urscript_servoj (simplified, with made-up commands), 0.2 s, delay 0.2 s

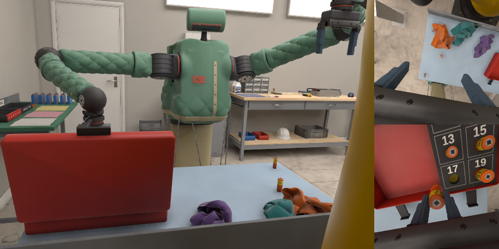R joints 105 80 -118 113 87 -76 32, 636 -544 152, 0 1 -100, 0 -100 -1, 29. L joints 122 42 -103 91 113 -98 48, 805 234 553, 0 0 -100, 0 -100 0, 110. Torso joints 756. Base. Camera 1623 -450 504, -95 23 -22, 22 97 4
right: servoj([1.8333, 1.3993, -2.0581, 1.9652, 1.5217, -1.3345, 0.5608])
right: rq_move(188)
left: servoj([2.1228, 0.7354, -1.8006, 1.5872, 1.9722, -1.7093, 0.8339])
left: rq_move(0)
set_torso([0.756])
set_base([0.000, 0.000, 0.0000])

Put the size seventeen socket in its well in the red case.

right: servoj([1.8247, 1.4270, -2.0952, 1.8913, 1.5056, -1.2902, 0.4740])
right: rq_move(211)
left: servoj([2.1226, 0.7359, -1.8007, 1.5860, 1.9722, -1.7097, 0.8323])
set_base([0.000, 0.000, -0.0006])
